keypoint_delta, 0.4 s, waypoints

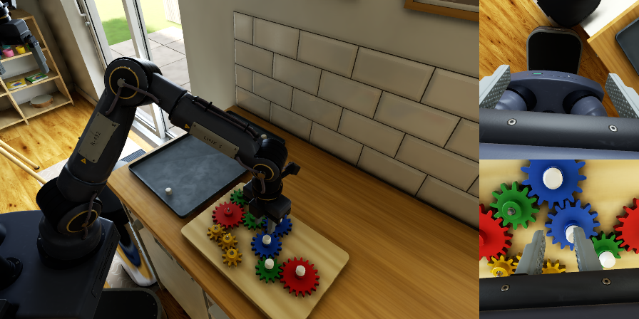R 53 626 441, 1 100 0, 71 0 -70, 32. L -600 341 755, 0 100 0, 100 0 1, 110. Base. Camera 1627, -1 67 74, 100 2 0

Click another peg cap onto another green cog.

R472494657499501500499501500 L500500501500500500500501500 B500500500
